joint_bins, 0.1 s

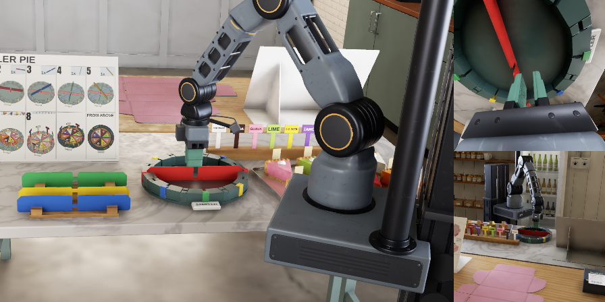R joints 24 34 112 -1 34 129, 444 -175 80, -1 -1 -100, -46 89 0, 16. Torso joints 524. Base. Camera 0 1353 721, 21 -91 -36, -96 -26 8

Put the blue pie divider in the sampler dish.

116 131 121 129 131 140 77 128 128 128 128
